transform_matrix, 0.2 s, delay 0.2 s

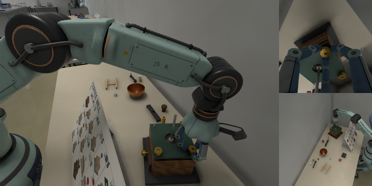R 565 -273 903, 0 0 -100, -98 -19 0, 27, tips 0 -23 147, 18 12 147, -17 11 147. Base. Camera 316 -458 1303, 30 76 -57, 93 -37 -1
matrix: 0.189 -0.982 0.001 0.565 -0.982 -0.189 -0.004 -0.273 0.004 0.000 -1.000 0.903; gripper: 0.027; thumb: 0.000 -0.023 0.147; index: 0.018 0.012 0.147; middle: -0.017 0.011 0.147
base: 0.000 0.000 0.000

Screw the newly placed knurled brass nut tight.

matrix: 0.890 -0.455 0.004 0.565 -0.455 -0.890 -0.002 -0.275 0.004 0.000 -1.000 0.903; gripper: 0.031; thumb: 0.000 -0.024 0.146; index: 0.022 0.013 0.146; middle: -0.020 0.012 0.147
base: 0.000 0.000 -0.001
